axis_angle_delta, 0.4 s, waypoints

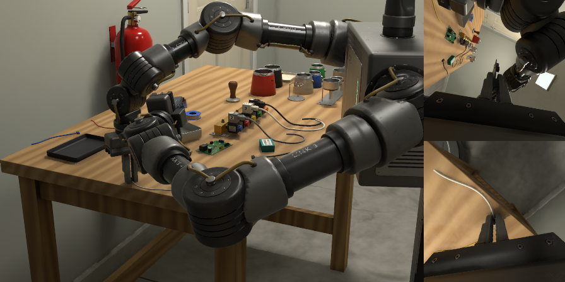R 649 -82 12, 0 0 -100, 83 55 0, 8. L 519 -33 220, -17 -98 6, 17 3 98, 9. Base. Camera 318 1320 634, 9 -93 -35, -100 -9 -1

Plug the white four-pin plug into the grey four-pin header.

right position: -1.5 -0.6 9.5; rotation: 0.91 0.24 -0.34 27.5; gripper: 0.0
left position: 0.1 0.0 0.0; gripper: 0.0
base: 0.0 0.0 0.0
